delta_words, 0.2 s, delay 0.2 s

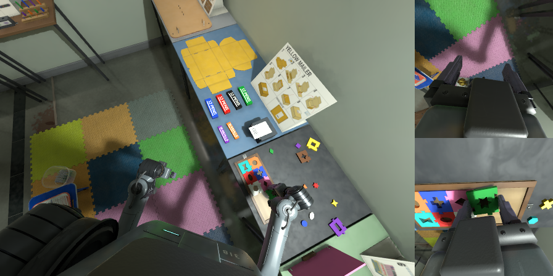R 358 790 -48, 0 100 0, 53 0 -85, 62. L -228 776 58, 0 100 0, 96 0 -29, 94. Base. Camera 834, 0 95 31, 100 0 0

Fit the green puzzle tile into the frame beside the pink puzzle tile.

R left 5 down 6 near 10 cw 9 close 10 L right 0 B500500500
